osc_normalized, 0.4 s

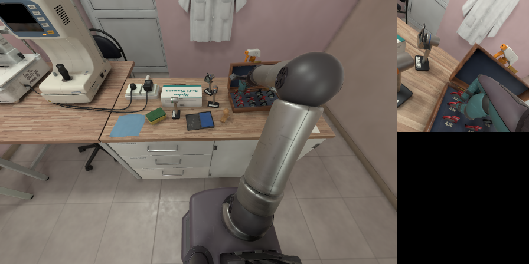R 662 -121 70, 9 1 -100, 99 -8 9, 0, tips 15 37 125, 17 50 125, 7 43 71, -9 40 63, -21 39 57. Base. Head -3 54. Camera 15 149 606, 58 -3 -81, -5 -100 0

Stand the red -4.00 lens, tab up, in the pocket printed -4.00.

[0.010, -0.284, 0.139, -0.018, 0.002, 0.001, 1.00, 0.001, -0.008, 0.005, 0.000, 0.000, 0.000, 0.000, 0.001, -0.028, -0.006, 0.006, -0.018, -0.002, 0.008, -0.014, 0.000, 0.000, 0.000, 0.000, 0.000]
